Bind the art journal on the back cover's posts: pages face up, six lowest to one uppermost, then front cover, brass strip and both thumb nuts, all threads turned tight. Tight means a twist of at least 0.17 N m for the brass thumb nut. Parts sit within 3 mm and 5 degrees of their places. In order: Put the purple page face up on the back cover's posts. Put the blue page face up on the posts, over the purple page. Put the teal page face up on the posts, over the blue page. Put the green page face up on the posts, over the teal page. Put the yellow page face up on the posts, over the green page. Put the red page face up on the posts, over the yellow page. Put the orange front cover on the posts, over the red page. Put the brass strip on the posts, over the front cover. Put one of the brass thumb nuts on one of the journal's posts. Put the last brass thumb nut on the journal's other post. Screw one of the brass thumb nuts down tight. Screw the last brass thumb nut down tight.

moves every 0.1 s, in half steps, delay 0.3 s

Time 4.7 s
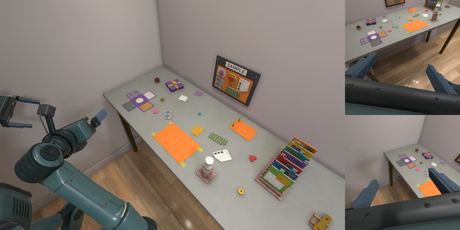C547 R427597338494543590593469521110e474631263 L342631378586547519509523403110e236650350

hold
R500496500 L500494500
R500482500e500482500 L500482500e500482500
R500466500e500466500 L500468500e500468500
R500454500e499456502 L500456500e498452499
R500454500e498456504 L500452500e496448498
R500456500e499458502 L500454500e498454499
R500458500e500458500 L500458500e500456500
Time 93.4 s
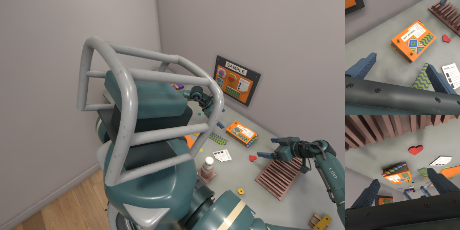C547 R601674354457572554422501438105e600620254 L561675400569571484478500403110e452657415

R537504407499506502500
R536506411499504502500
R538508410500504500500
R538510410500506500500
R536512411498506499500
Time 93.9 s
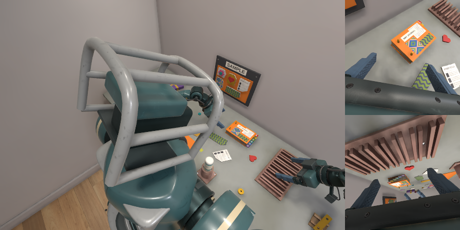C547 R612674328461573556419501442105e595620235 L561675400569571484478500403110e452657415

R537514409498506499500e481490465
R537516409500506500500
R538518412500504500500
R537522409497504501500
R535518417499506502500
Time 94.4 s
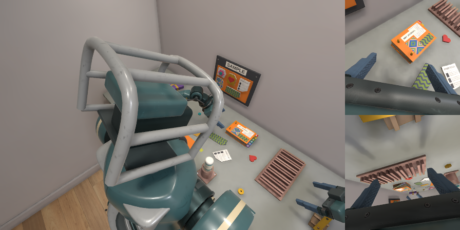C547 R623677303464573558416501446105e589619222 L561675400569571484478500403110e452656415

R521512448500504500500
R507504484
R500502500
hold
hold
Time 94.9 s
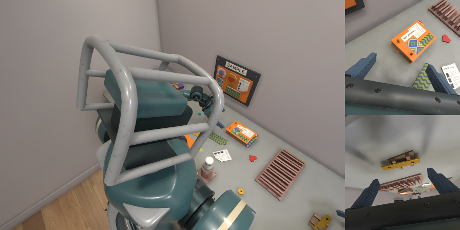C547 R632682282466573560413500450105e586620218 L561675400569571484478500403110e451656415

hold
R498510505
R496520509
R494524508
R497522507
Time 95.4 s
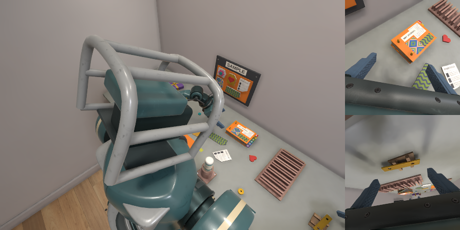C547 R632682282466573559413501450105e586620218 L561675400569571484478500403110e451656415

R498520505
R498516504
R499510502
hold
hold
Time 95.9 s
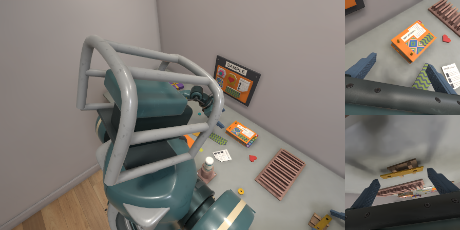C547 R631688284466573559413500450105e587621219 L561675400569571484478500403110e451656415

R500500500500500500480
hold
hold
hold
hold
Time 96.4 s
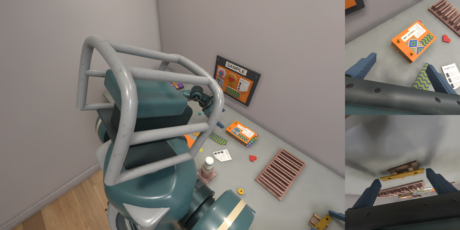C547 R631689284466573559413500450095e587621220 L561675400569571484478500403110e451656415

hold
R495482511500498500495
R488466526
R477462547500498500500
R469464565500496500500
R465466578500494500500
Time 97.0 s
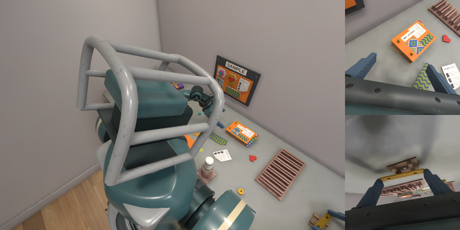C547 R630686286466573559414500449089e587621220 L561675400569571484478500403110e451656415

R461470586
R458478589500496500500
R457482590500494500500
R458490589500494500500e523498541
R458494589e522496543
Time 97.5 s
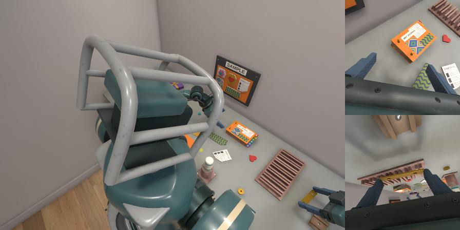C547 R620677305464573557416500446089e588620221 L561675400569571484478500403110e451656415

R456498592502496501500e524498553
R456502592500494500500
R459502591501496498500
R457502590501496498500
R457502590500496500500
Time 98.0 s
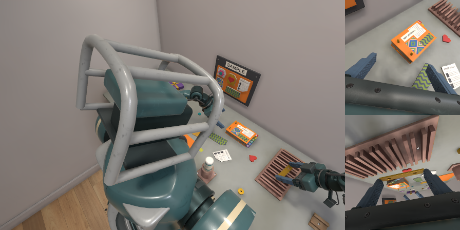C547 R608675330461573556418500442089e594619233 L561675400569571484478500403110e451656414

R457502590500496500500
R457504590500494500500
R456504592500494500500
R459502591500496500500
R457502590501496498500
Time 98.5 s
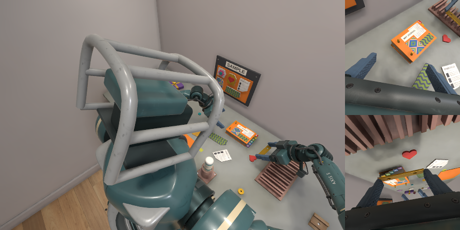C547 R596676355459574554421501438089e599620253 L561675400569571484478500403110e451656414

R457502590501496498500
R456502592500496500500
R458502593500496500500
R461502586500496500500
R475500550
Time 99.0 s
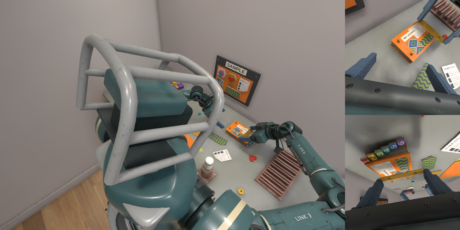C547 R584677381456574551424501435089e598622277 L561675400569571484478500403110e451656414

R493500515
R503498499
hold
R499500502
R494504508501498498500
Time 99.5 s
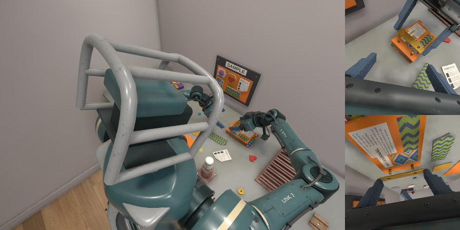C547 R577677395455574550426500433089e593624294 L561675400569571484478500403110e451656414

R490510513
R490512513503498499500
R491510509
R495508506
R496510505
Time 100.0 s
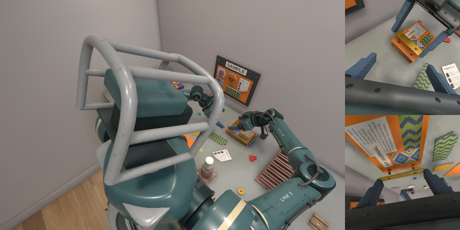C547 R575679397455574550427501432089e592624296 L561675400569571484478500403110e451656414

R499510502
R500510500
R500512500
R500512500
hold
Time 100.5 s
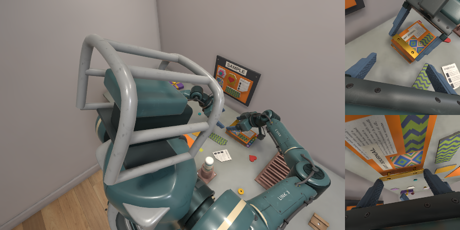C547 R574681398455574551427502432089e591626297 L561675400569571484478500403110e451656414

R501502498
hold
hold
R500502500500500500510
hold
hold
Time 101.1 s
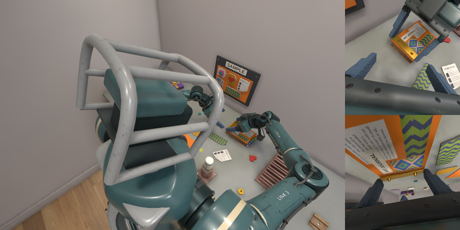C547 R574683398455573551427502432089e591627298 L561675400569571484478500403110e451656414

hold
hold
hold
R503486493501498498500 L461496528500486500460
R505470485502494496460 L422494557499472502460
R505466480505490494460 L409490566500468500460
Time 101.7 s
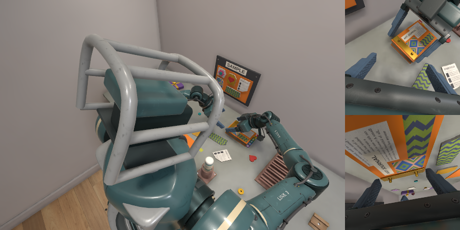C547 R574683398455573551427502432099e591627298 L561675400569571484478500403110e451656414

R503476475509484489460 L409492564502466501460
R501488470513478486460 L410494563501468503460
R498492466515476482460 L409494564499468502460
R494496464515474482468 L412496563500468500463
R494496464515472482500 L413498562500470500500
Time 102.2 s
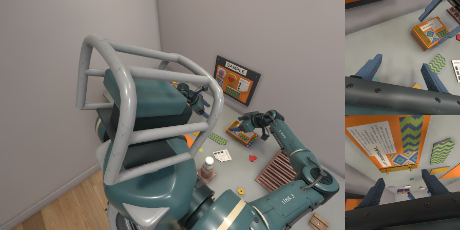C547 R575677394455574550432508427077e593624293 L543674413570571500501500400082e431651416

R496496465515472482500 L416502561499470502500
R496496465515472481500 L419504558501470503500
R494496464515472481500 L420506556502472501500
R494496464515474482500 L421508554500474500500
R494496464515474482500 L423510555502474501500
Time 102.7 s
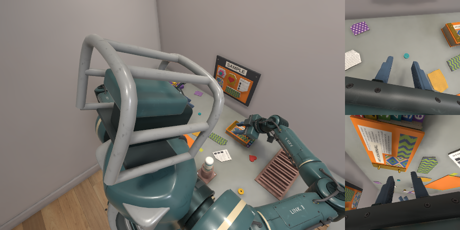C547 R574676384455574549456529415036e597623283 L518673429567572520530499405037e407633413

R496496465515472482500 L425514554502474501500
R496496465515472482500 L427516550500474500500
R494496464515472482500 L428518549499474502500
R494496464515472481500 L430520548499476502500
R496496465515474481500 L430524548502476501500
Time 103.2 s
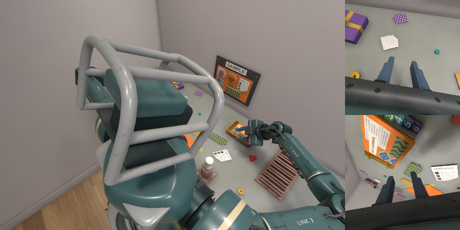C547 R573675374456575549486548413036e599623273 L496676444559572536553500415036e398604408

R496496465515474482500e502490466 L431524546502476501500
R496496465515472482500e501494470 L437522542500478500500
R496496465515472482500 L460514526499486502500
R494496464515474482500
R494496464515474482500
